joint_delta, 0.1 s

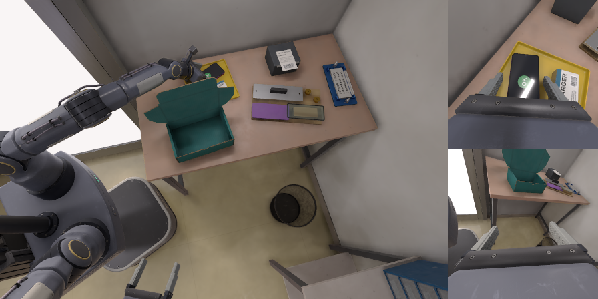R joints 81 4 -1 128 50 78 0, 253 -359 134, 70 56 -45, 71 -59 39, 110. L joints -25 78 -59 54 62 25 153, 798 173 33, 70 3 -71, 4 -100 0, 87. Torso joints 499. Base. Camera 480 -382 891, 19 25 -95, 80 -60 0

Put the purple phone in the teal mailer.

L510515506490503489501500 B500500500
